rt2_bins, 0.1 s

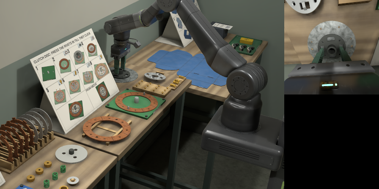R 694 -221 30, 0 0 -100, 1 100 0, 52. Base. Camera -200 1625 939, 34 -82 -45, -91 -42 7

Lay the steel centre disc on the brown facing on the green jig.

0 128 128 127 128 128 128 134 128 128 128
